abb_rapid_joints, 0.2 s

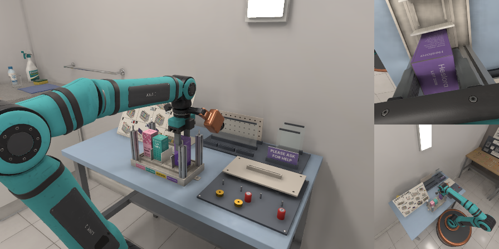R joints 11 -26 123 0 83 90, 386 -60 946, 0 0 -100, 98 -19 0, 43. Base. Camera -402 -427 1377, 85 37 -37, 40 -92 -1
MoveAbsJ [10.6,-26.0,123.2,0.1,82.7,90.5], vmax, fine, tool0;
g_MoveTo 42.8;
Set_base [0.0,0.0,0.0];

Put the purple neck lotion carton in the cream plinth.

MoveAbsJ [10.5,-26.0,124.1,0.1,81.8,90.6], vmax, fine, tool0;
g_MoveTo 32.7;
Set_base [0.1,0.1,0.0];
